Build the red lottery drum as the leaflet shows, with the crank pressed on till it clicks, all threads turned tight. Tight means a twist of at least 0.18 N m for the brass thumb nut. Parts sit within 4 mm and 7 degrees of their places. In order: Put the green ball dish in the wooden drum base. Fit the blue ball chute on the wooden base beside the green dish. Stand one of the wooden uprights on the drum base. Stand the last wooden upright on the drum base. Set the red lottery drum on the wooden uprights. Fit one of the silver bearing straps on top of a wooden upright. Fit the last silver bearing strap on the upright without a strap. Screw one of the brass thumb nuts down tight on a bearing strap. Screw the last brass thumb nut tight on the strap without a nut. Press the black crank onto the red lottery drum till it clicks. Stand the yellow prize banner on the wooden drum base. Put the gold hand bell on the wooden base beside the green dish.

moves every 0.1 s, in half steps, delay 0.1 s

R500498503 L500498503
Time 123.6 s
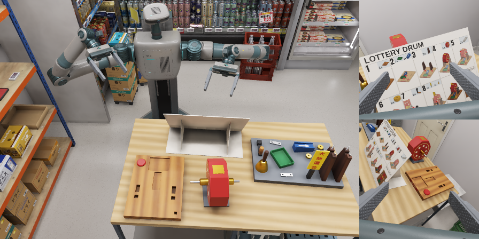C546 R411711534558551436436480426128e315739576 L542736525466535413407501537128e622746636

R500496503 L500494503
R500488503e500492500 L500488503e499492496
R498478501e500482500 L498476501e499480496
R497466503e500470500 L498466501e499470496
R498454504e503460497 L497454503e501464492
R498448504e505456493 L498448504e500464490
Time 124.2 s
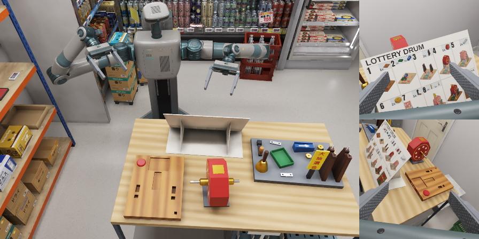C546 R411708534558551436436480426128e315736576 L542733525466535413407501537128e622744636

R500448503e503452495 L500446503e498458491
R498448501e502450499 L500448503e499452496
R498446501e500448500 L498446501e500448497
R500446503e500448500 L498444501e500446497
R500444503e500448500 L498444501e500448497
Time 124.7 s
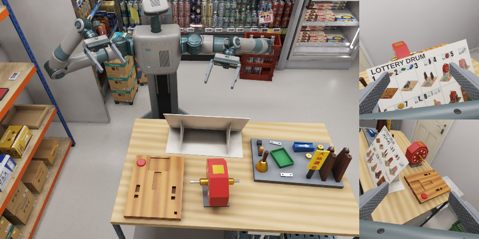C546 R411696534558551436436480426128e315723575 L542721525466535413407501537128e622732635

R500448503e502452499 L500448503e500452497
R498454501e500458500 L500454503e500458497
R500456503e502460499 L500456503e502460496
R498458504e502462499 L498456501e502460496
R498458504e502462499 L498458501e500460497
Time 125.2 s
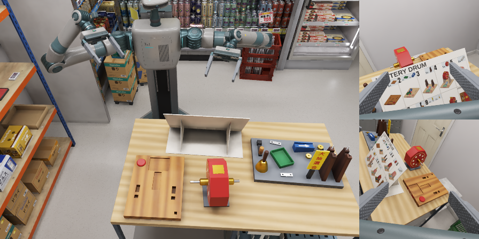C546 R411687534558551436436480426128e315715575 L542711525466535413407501537128e622723635

R497460503e500464500 L500460503e500464497
R498460501e502464499 L500462503e500466497
R498460501e502464499 L498460504e499466496
R500464503e500468497 L497464503e500464497
R500460503e500462500 L497458503e500460497
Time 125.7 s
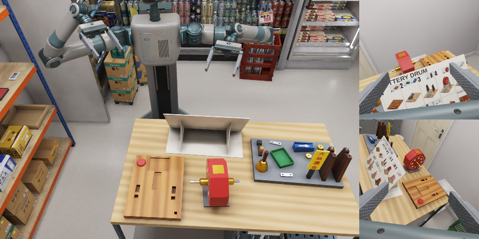C546 R411678534558551436436480426128e315706575 L542703525466535413407501537128e622715635

R500460503e500462500 L500458503e502458499
R498456504e500460500 L500454503e502460496
R498460504e500462497 L500458503e500462497
R498450504e502456499 L498452501e501456494
R498456501e500458500 L500456503e500458497
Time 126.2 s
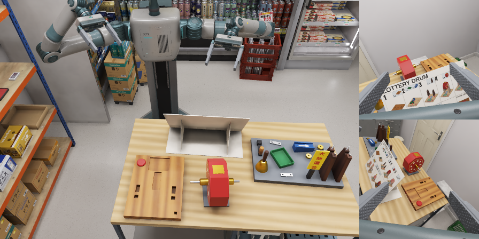C546 R411669534558551436436480426128e315696575 L542693525466535413407501537128e622704635

R498456501e502460499 L500454503e499460496
R500460503e500466497 L498460504e502464496
R500456503e502460499 L497456503e501460494
R500458503e500460500 L498458501e499460496
R498460504e499464498 L500460503e500462497
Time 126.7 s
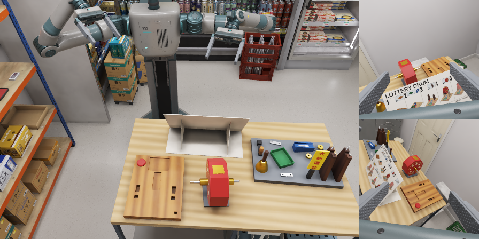C546 R411659534558551436436480426128e315687575 L542684525466535413407501537128e622695635

R498462504e498464501 L500462503e500458503
R498468504e497468503 L498468504e501456504
R498478501e497478503 L498474504e500468503
hold
hold
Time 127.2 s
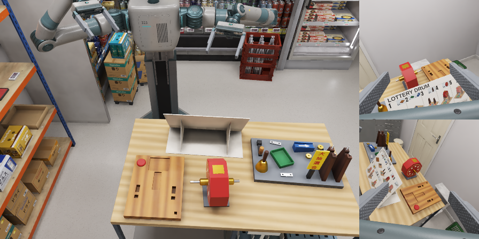C546 R411653534558551436436480426128e315681576 L542678525466535413407501537128e622688636

hold
B501501498
B504506490
B509515477
R501498502 B515524462
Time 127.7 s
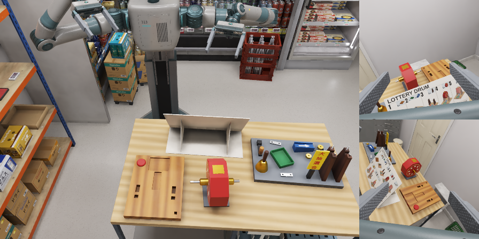C546 R410653534557551435435480427128e315680577 L541677524465535413407501538128e623688634

B521532449
B526539439
B530544432
B532545427
B532545426
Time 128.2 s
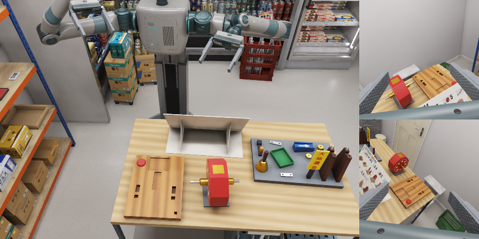C546 R403653533541551424420480443128e319681598 L528678494447535423418501557128e632688577

B531544428
B528541434
B524535442
B519529453
B514521466
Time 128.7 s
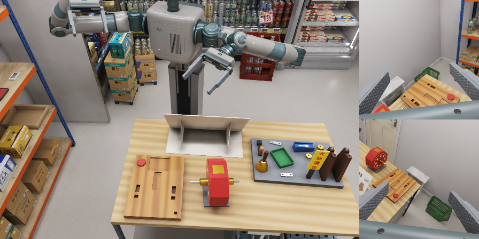C546 R394653533523551417410480462128e326680614 L508678468431535437433501574128e628688532

B508512481
hold
hold
hold
hold
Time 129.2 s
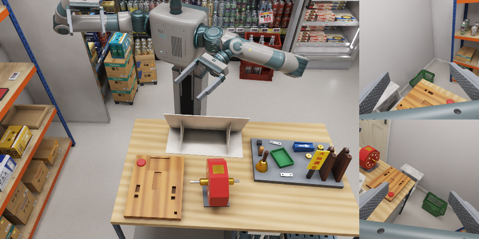C546 R391653535518551416407480468128e329680619 L500677462427535441438501578128e625688517

hold
hold
hold
hold
hold
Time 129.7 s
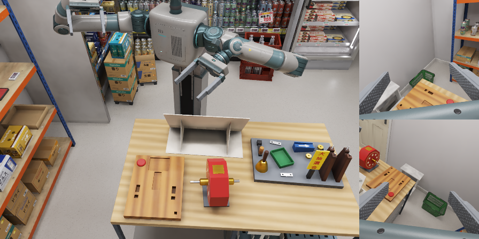C546 R391653534518551416407480468128e329680619 L500678461427535441438501578128e625688517

hold
L498496501
L499494498500500503500
L497488497498498504500
L496482495496498508500
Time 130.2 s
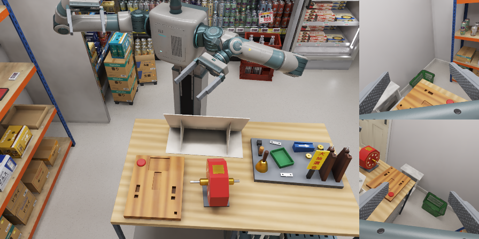C546 R391653535518551416407480468128e329680619 L500677461427535441438501578128e625688517

L495476494496498511500
L495472491496498514500
L494466489494498515500
L493460488491496518500e494510489
Re501504494 L493456488491496520500e491514489
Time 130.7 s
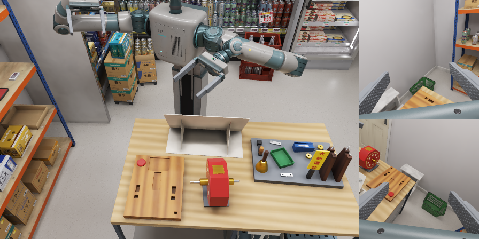C546 R391653535518551416407480468128e329680619 L499672459425528439437498577128e625688517

L493452488491498523500e492514491
Re499504496 L493446488492498525500e494514492
L494440489490500526500e492514494
L495436494489500527500e494516492
L496436495487502529500e496518495
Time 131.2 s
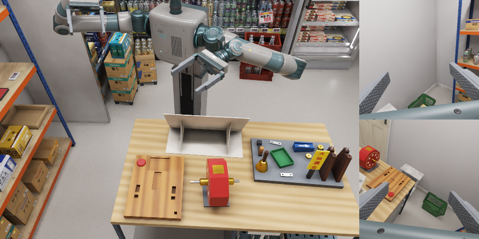C546 R391653534518551416407480468128e329681618 L497662456423511437436492576128e624691515

L499434498486504530500e493522495
L501432502487504531500
L502432506485506533500
L505432512485508533500
L507434515484510531500
